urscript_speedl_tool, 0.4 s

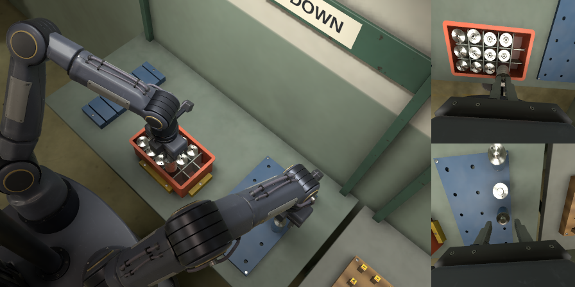R 208 1026 352, 1 100 0, 72 0 -69, 50. L -103 974 507, 0 100 0, 72 0 -69, 9. Base. Camera 1138, 2 87 49, 100 -3 0

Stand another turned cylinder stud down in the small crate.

speedl(in_tool([0.000, -0.001, 0.035, 0.00, -0.02, 0.00]), a=5) # right
rq_move(139) # right
speedl(in_tool([-0.003, -0.001, 0.028, 0.00, 0.00, 0.00]), a=5) # left
rq_move(255) # left
set_base([0.000, 0.000, 0.000])
